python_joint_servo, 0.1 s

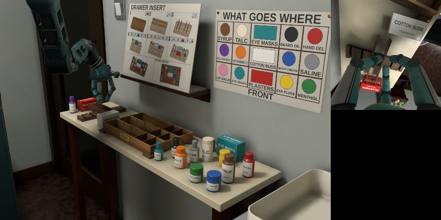R joints -60 13 86 -34 -78 -122, 338 328 912, 0 -1 -100, -100 -4 0, 21, tips 0 -19 152, 16 9 152, -16 9 152. Torso joints 826. Base. Camera -54 -1131 1335, 41 86 -31, 90 -44 -1
arm.servo_j([-1.047, 0.234, 1.495, -0.591, -1.357, -2.122])
arm.gripper.move(0.021)
arm.move_thumb(0.000, -0.019, 0.152)
arm.move_index(0.016, 0.009, 0.152)
arm.move_middle(-0.016, 0.009, 0.152)
torso.move(0.826)
base.move(0.000, 0.000, 0.000)

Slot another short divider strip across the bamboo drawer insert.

arm.servo_j([-1.099, 0.278, 1.416, -0.561, -1.274, -2.173])
arm.gripper.move(0.022)
arm.move_thumb(0.000, -0.020, 0.152)
